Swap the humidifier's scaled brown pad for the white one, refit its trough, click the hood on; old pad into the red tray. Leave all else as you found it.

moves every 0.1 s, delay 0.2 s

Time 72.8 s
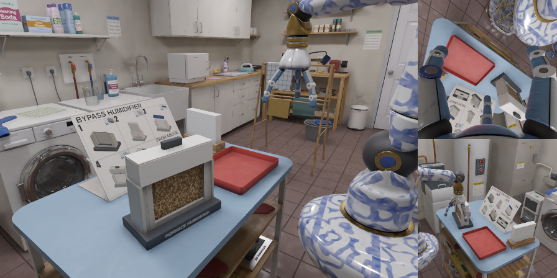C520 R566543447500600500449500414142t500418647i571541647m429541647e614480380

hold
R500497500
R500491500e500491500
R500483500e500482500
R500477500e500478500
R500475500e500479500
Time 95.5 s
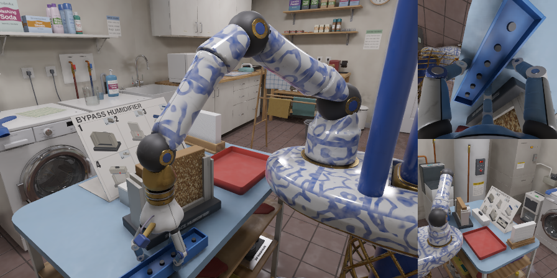C520 R475616363500600500428500569063t500460647i534521646m466521646e523499401

R500504501
R501505500
R500505500
R500499500
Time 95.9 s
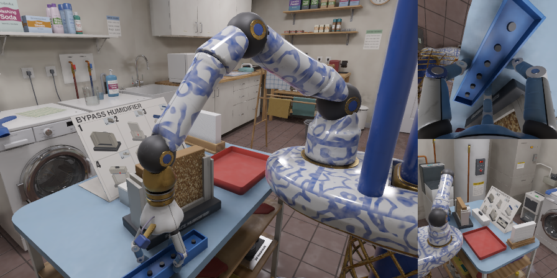C520 R475618363500600498428501569063t500460647i534521646m466521646e522500402

hold
Rt500503500i501498501m500498502
Rt500505499i501497500m499497502
Rt500507499i501495500m500495502
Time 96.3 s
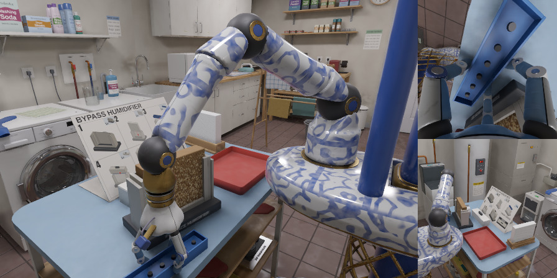C520 R475618363500600498427501569065t500460647i535522647m465522647e522500402

Rt500510498i500493500m501493501
Rt500511498i498495500m502495500
Rt500505500i500497500m500497500
Rt500499500i500501500m500500499
Ri501501500m499501500
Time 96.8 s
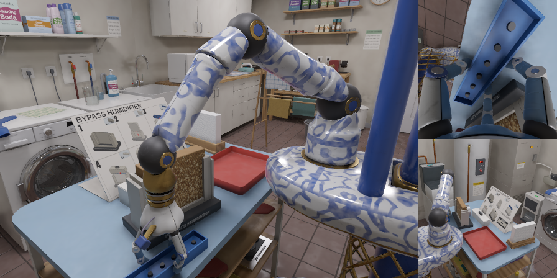C520 R475618363500600498427501569065t500460647i535521647m465522648e522500402

Rt500498500i502501500m498501500
R500499500t500498500i503501500m497501500
Rt500496500i505502500m495502500
Rt500491499i509504499m491504499
Rt500490499i509504499m491504499
hold
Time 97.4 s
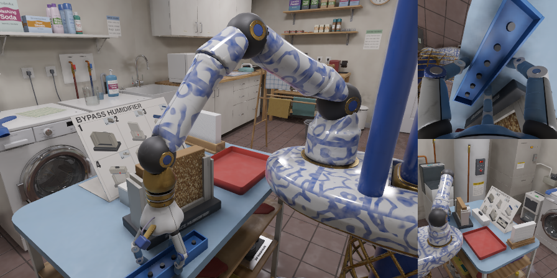C520 R475618363500600498427501569074t500455647i538524647m461524648e522500402

Rt500497500i503501500m497501499
R501494500
R501487500
R500478500
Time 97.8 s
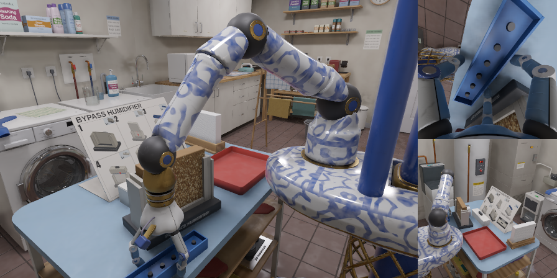C520 R475618363500600498427501569091t500446647i546527647m454527647e522499402

R500471501
R500463503
R500456506
R499453510
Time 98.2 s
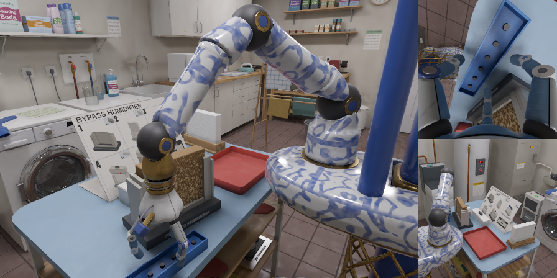C520 R475607363499600498427501569091t500446647i546527647m454527646e527492404

R499453514
R499454519501501499500
R499454522501502499500
R498456525
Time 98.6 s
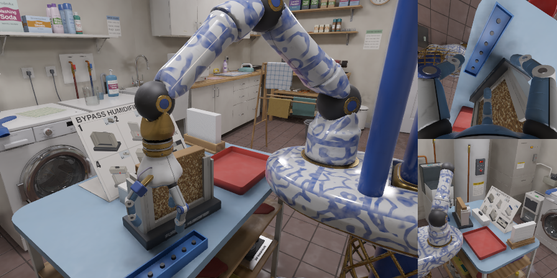C520 R475587368499600498428501569091t500446647i546527647m454527646e534481410

R498458528501502500500
R498461532501503500500
R499464535501502499500
R499468538501502499500
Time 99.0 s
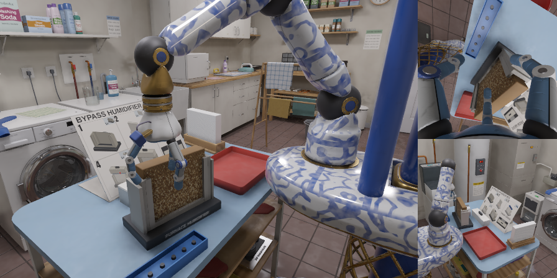C520 R474566381499600499430500572091t500446647i546527647m454527646e542473417

R500472541501502499500
R501482541501502499500
R502492538
R501503529501501500500
